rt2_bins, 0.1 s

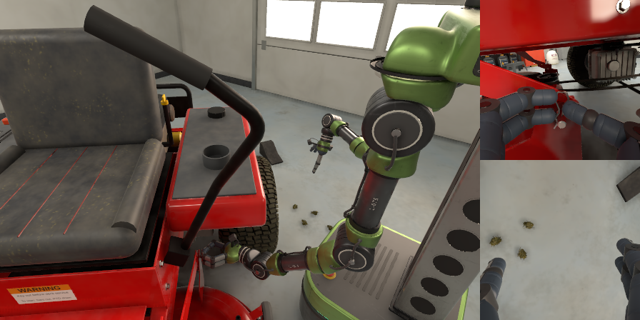R 510 -407 327, 37 -10 -93, 51 -81 29, 126, tips 0 -75 146, 12 74 147, -12 74 147. L 539 394 305, 72 70 6, 69 -70 -19, 5, tips 0 11 128, 12 -11 131, -12 -11 131. Camera -13 798 1145, 55 -63 -54, -76 -65 -1

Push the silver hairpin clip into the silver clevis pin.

0 128 128 128 128 128 128 0 128 128 128 128 128 128 128 128 128 128 128 127 128 128 128 255 128 128 128 128 128 128 128 128 128
